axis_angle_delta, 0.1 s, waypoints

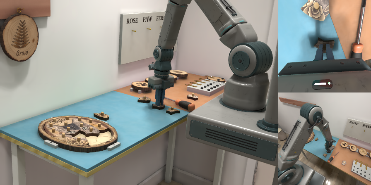R 468 -135 805, 0 0 -100, -38 -93 0, 9. Base. Camera -277 1208 1331, 51 -80 -30, -83 -55 6

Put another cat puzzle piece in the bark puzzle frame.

position: 0.0 0.0 0.0; rotation: -0.04 -0.12 0.99 0.6; gripper: 0.0
base: 0.0 0.0 0.0
